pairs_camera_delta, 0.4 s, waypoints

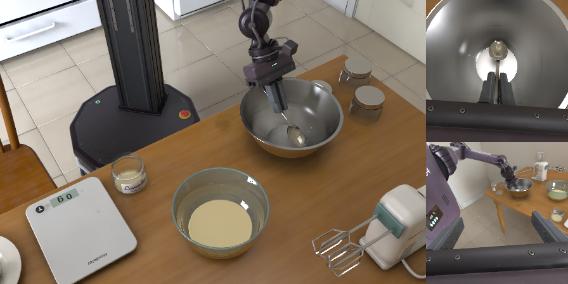R -499 -467 1026, 95 27 15, -14 80 -59, 110. L 158 -84 1118, 31 88 37, -81 44 -38, 7. Camera 1619, -1 -66 -75

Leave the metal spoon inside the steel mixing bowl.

R: position x=+0 y=+0 z=+0 rotation rx=-0.1 ry=+0.0 rz=-0.1 | L: position x=+1 y=+9 z=+8 rotation rx=+1.2 ry=-0.7 rz=+0.6 grip=-7
